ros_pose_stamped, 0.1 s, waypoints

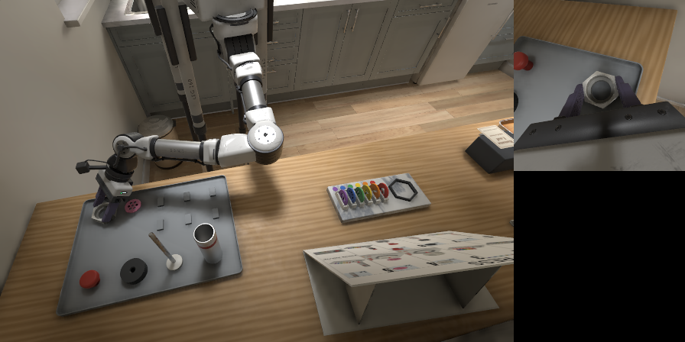R 457 -548 910, 20 -67 -71, -96 -28 0, 57. Base. Camera 979 -298 1533, -56 27 -78, 45 89 -1
pose: {position: {x: 0.4572, y: -0.5481, z: 0.9095}, orientation: {x: 0.738, y: -0.557, z: 0.305, w: 0.227}}
gripper: {position: 0.0566}
base: {forward: 0.0000, left: 0.0000, turn_left: 0.000}

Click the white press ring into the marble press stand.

pose: {position: {x: 0.4594, y: -0.5436, z: 0.9245}, orientation: {x: 0.735, y: -0.561, z: 0.305, w: 0.228}}
gripper: {position: 0.0468}
base: {forward: -0.0004, left: 0.0000, turn_left: 0.000}
